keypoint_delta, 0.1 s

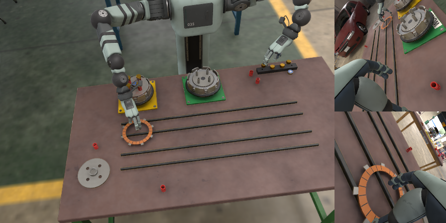R -234 1009 771, -5 100 -3, 38 0 -92, 77, tips 13 -6 104, 20 83 105, 5 85 105, -8 34 55. L 394 883 979, -1 100 0, 83 1 56, 75, tips 13 5 104, 20 -83 105, 5 -83 105, -8 -34 55. Base. Camera 1052, -7 78 63, 100 9 0

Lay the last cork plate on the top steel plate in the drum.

R503499493489500484507499507t500504500i500499500m500498500r500499500 L500500500500500499500500499t500500500i500500500m500500500r500500500 B500500500
